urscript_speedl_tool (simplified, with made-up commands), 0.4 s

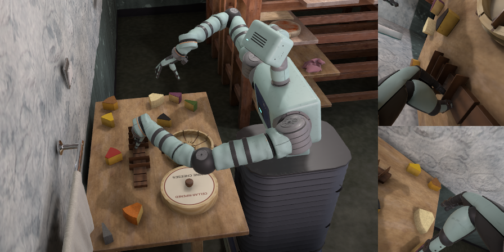R -115 902 1493, 0 100 0, -98 0 21, 81, tips 13 -10 103, 18 89 104, 3 90 105. L -241 1045 1194, -31 95 -4, 13 0 -99, 7, tips 12 -26 105, 13 -53 105, 5 -37 62. Base. Camera 1098, -1 62 78, 100 2 0

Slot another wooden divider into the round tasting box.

right: speedl(in_tool([0.000, 0.000, 0.000, 0.00, 0.00, 0.00]), a=5)
right: rq_move(0)
right: set_thumb([0.000, 0.000, 0.000])
right: set_index([0.000, 0.000, 0.000])
right: set_middle([0.000, 0.000, 0.000])
left: speedl(in_tool([0.000, 0.000, 0.000, 0.00, 0.00, 0.00]), a=5)
left: rq_move(255)
left: set_thumb([0.000, -0.016, 0.000])
left: set_index([0.001, 0.013, 0.000])
left: set_middle([0.000, 0.000, 0.000])
set_base([0.000, 0.000, 0.000])
